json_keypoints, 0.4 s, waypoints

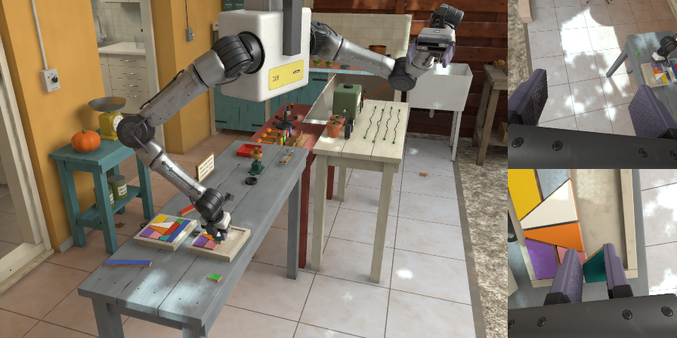R 18 -295 940, -13 37 -92, 95 31 -1, 26. L 517 104 1542, 1 -82 -57, -100 0 -1, 94. Base. Camera 946 -1261 1801, -57 71 -42, 78 62 -1
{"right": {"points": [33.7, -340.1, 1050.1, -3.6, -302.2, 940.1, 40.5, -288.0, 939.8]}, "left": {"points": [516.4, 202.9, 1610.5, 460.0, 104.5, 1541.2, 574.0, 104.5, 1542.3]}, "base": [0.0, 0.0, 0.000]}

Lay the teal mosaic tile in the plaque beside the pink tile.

{"right": {"points": [36.6, -341.8, 1050.3, 12.1, -300.0, 940.0, 31.7, -293.9, 939.9]}, "left": {"points": [516.1, 202.7, 1610.9, 459.7, 104.3, 1541.7, 573.7, 104.3, 1542.7]}, "base": [0.0, 0.3, 0.000]}
